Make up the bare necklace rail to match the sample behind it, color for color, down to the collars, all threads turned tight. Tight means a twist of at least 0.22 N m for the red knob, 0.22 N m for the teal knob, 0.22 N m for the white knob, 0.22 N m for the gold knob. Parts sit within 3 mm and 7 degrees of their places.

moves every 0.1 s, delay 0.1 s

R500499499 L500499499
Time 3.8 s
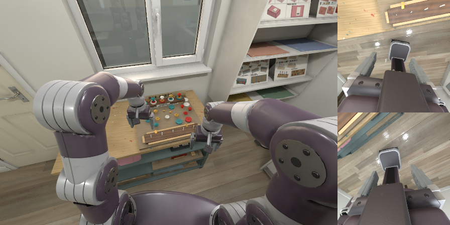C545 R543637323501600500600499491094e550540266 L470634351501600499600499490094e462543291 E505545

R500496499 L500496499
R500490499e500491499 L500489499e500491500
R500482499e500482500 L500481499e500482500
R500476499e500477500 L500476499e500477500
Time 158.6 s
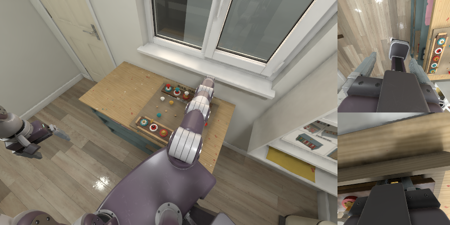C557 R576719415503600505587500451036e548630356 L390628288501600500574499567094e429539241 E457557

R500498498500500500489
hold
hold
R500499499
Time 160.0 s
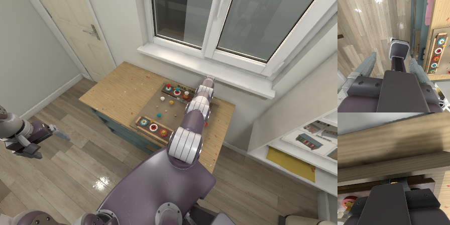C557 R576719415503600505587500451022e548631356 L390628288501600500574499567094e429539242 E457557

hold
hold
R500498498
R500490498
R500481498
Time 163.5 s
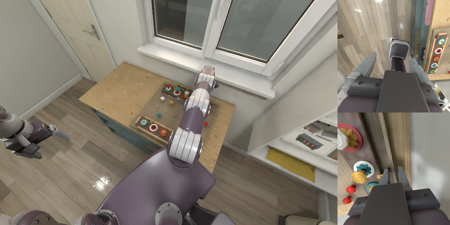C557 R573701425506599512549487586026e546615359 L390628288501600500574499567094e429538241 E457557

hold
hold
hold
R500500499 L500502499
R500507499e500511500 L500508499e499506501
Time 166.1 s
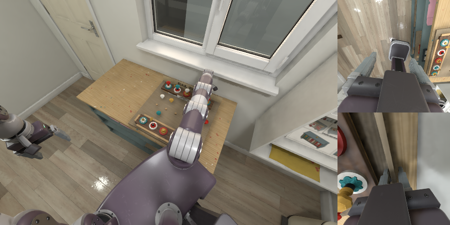C557 R574710425506599512549487586026e545627358 L390629288501600500574499567094e429539242 E457557

R500500498
hold
hold
hold
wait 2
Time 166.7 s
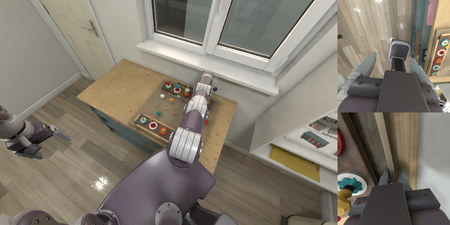C557 R574710425507599512549487586026e546628358 L390629288501600500574499567094e429539242 E457557

hold
R501498498
R502498498
R503499497
R503499497
R504499496
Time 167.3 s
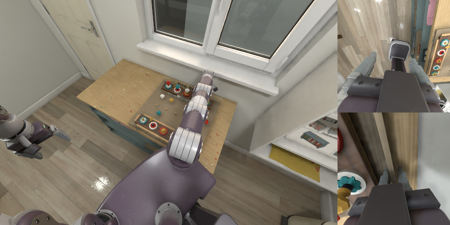C557 R575710424507599512549487586026e546628358 L390629288501600500574499567094e429539242 E457557

R505499496
hold
hold
hold
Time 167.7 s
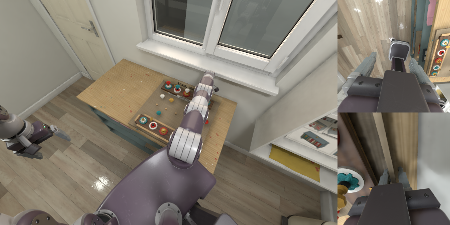C557 R576710424507599512549487586026e547629357 L390629288501600500574500567094e429539242 E457557

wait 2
R503498497
R507498495
R510498493
R512499492
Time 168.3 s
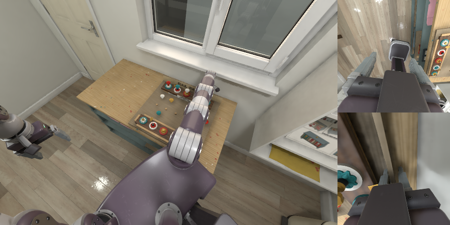C557 R579710423506599512549487586026e548628357 L390629288501600500574499567094e429539242 E457557

R513499491
R513498492
R512498492
R512499491
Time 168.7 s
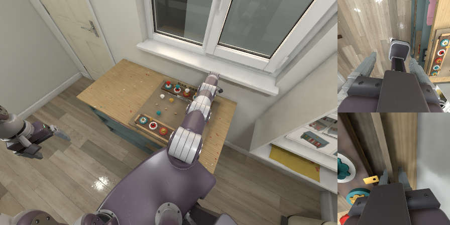C557 R584710420506599512549487586026e551626356 L390629288501600500574499567094e429539242 E457557

R512498491
R513498491
R513498491
R513499491
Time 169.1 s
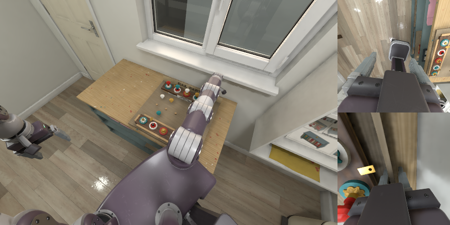C557 R589710417506599512549487586026e554625355 L390629288501600500574499567094e429539242 E457557

R513499491
R512499492
R509499493
R507498494
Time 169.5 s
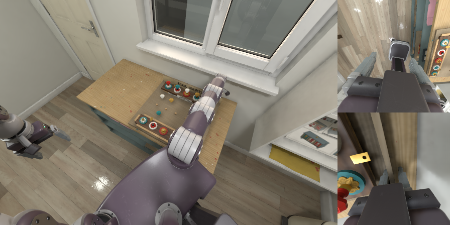C557 R594710414506599512549487586026e557626353 L390629288501600500574499567094e429539242 E457557

R504498496
hold
hold
hold
R498487498
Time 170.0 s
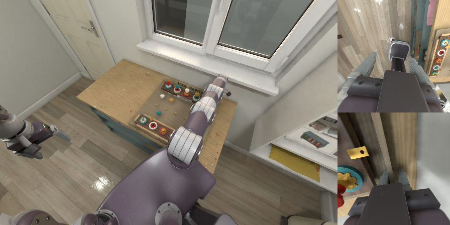C557 R595710413506599512549487586026e558625352 L390629288501600500574499567094e429539242 E457557

R497475496
R496464495
R496462494
R498468495
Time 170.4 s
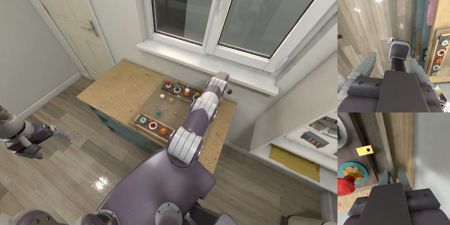C557 R594700412507599512549486586026e558608353 L390629288501600500574500567094e429539242 E457557

R499477495499500500504
R502488488497500502500
R504495481495500503500
R505498478495500503500
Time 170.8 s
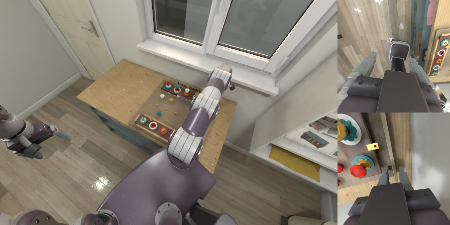C557 R594692409505599510549489587030e559601352 L390629288501600500574500567094e429539242 E457557

R504499480495503503500
R502499487497521503500
R500499495499541503500
R500498499500552502500
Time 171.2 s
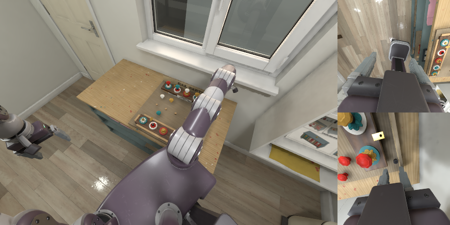C557 R595692403502600504566496575030e560601351 L390629288501600500574499567094e429539242 E457557

R500498499501554502500
R500499499501554502500
R500499498501554503500
R499499499501554503500
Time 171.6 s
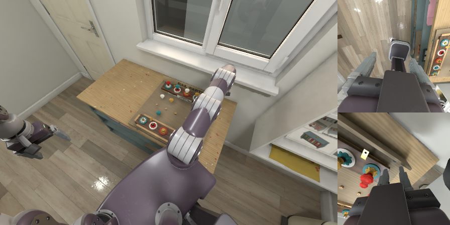C557 R596692403502600504598497517030e560601350 L390629288501600500574500567094e429539242 E457557

R499500499501551502500
R499507499500532501500
R500514498
R500517499500502500500
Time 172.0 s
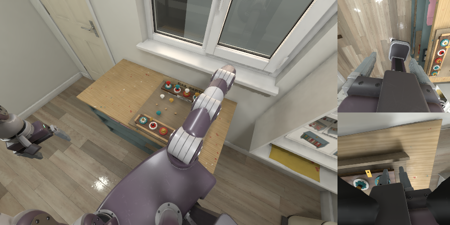C557 R596693403502600503588500452030e560602351 L390629288501600500574499567094e429539242 E457557

R500515499501500500500
R500509499
hold
hold
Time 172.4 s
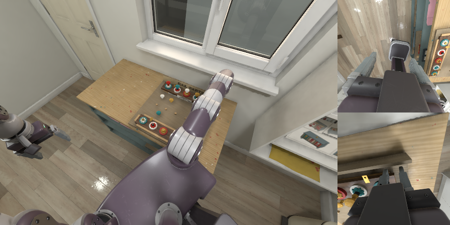C557 R596700403502600504587500451030e561607351 L390629288501600500574500567094e429539242 E457557

hold
hold
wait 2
R500506500
R501514502
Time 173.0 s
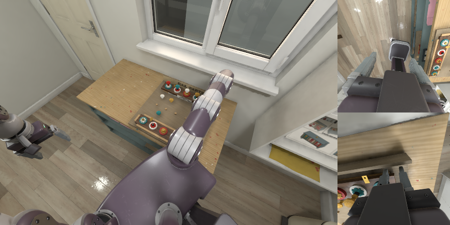C557 R596701403502600504587500451030e561608351 L390629288501600500574499567094e429539242 E457557

R501521501
R501522500
R500518499
R500512499
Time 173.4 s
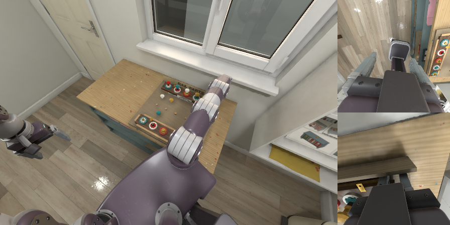C557 R596710403502600503587500451030e561618351 L390629288501600500574499567094e429539242 E457557

hold
R499500499
hold
R500499499
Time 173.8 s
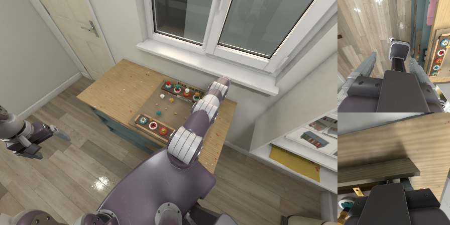C557 R596711404502600504587500451030e561620351 L390629288501600500574499567094e429539242 E457557

hold
hold
R499498498500500500481
hold
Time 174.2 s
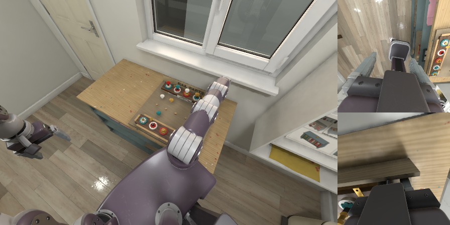C557 R596711404502600504587500451016e561620351 L390629288501600500574500567094e429539242 E457557

R500499499
hold
R500499499500500500494
R499498497
